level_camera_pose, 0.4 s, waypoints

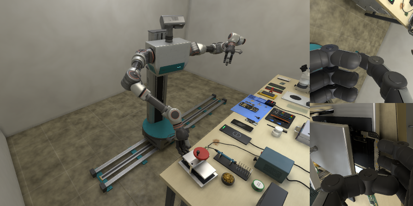R 208 782 658, 37 76 -54, -42 65 63, 0, tips 0 27 104, 23 29 147, 0 29 147, -23 29 147. L 620 511 1382, -25 77 -59, -30 -64 -71, 0, tips 0 1 145, 23 -11 108, 0 -11 108, -23 -11 108. Base. Camera 827, 1 56 83, 100 -2 0
R552696414537576446458565563000t500500500i500500500m500500500r500500500 L655628596475577441470436429000t500500500i500500500m500500500r500500500 B500500500

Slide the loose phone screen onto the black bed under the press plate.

R554695409537575446458566563000t500498497i500500501
